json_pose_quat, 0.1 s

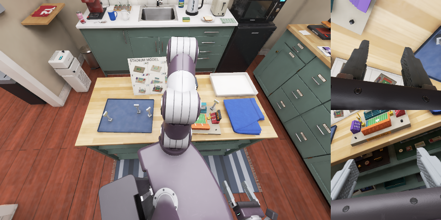R 250 -87 194, 29 87 -39, 90 -38 -19, 94. L 176 463 159, 2 16 -99, -99 10 0, 53. Base. Head 67 60. Camera -50 46 862, 20 47 -86, 92 -38 0
{"right": {"position": [0.250, -0.087, 0.194], "rotation": [0.369, -0.724, -0.415, -0.409], "gripper": 0.094}, "left": {"position": [0.176, 0.463, 0.159], "rotation": [0.063, -0.667, 0.740, 0.054], "gripper": 0.053}, "base": [0.000, 0.000, 0.000], "head": [1.177, 1.045]}

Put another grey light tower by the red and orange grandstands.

{"right": {"position": [0.251, -0.088, 0.194], "rotation": [0.368, -0.724, -0.416, -0.410]}, "left": {"position": [0.139, 0.474, 0.161], "rotation": [0.101, -0.569, 0.813, 0.071]}, "head": [1.175, 1.046]}
